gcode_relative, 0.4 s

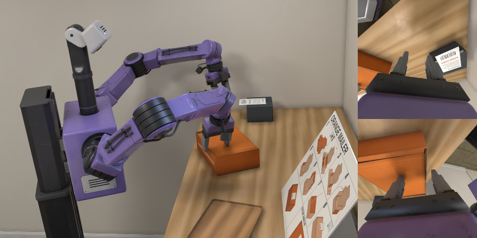R 457 -114 87, -3 42 -91, -100 -8 -1, 70. L 603 242 125, 17 -12 -98, 88 46 9, 46. Base. Camera 84 -1480 742, 17 92 -36, 97 -22 -10

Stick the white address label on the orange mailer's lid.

T1 G91 G1 X0.0 Y0.0 Z0.0 A0.0 B0.0 C0.0 S69.8
T2 G91 G1 X33.2 Y36.5 Z-6.6 A17.2 B-16.6 C-23.3 S51.9
